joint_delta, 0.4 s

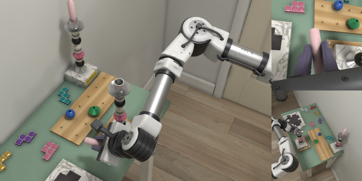R joints 5 103 -101 99 -121 95 83, 764 310 105, 67 -22 -71, 7 -93 36, 20. Torso joints 562. Camera 447 782 977, 26 -61 -75, -92 -40 1

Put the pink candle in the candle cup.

R539582514553565454168495
